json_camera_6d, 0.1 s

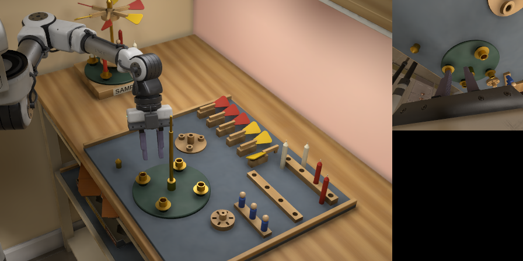R -111 60 1388, 6 96 26, 98 -11 18, 29. Base. Camera 973, 2 -80 -60
{"arm": {"position": [-0.111, 0.060, 1.388], "rotation": [-0.207, -0.242, 0.948, 0.976, -0.113, 0.185], "gripper": 0.029}, "base": [0.000, 0.000, 0.000]}

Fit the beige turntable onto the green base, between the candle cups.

{"arm": {"position": [-0.083, 0.036, 1.421], "rotation": [-0.355, -0.092, 0.930, 0.917, -0.227, 0.328], "gripper": 0.029}, "base": [0.000, 0.000, 0.000]}
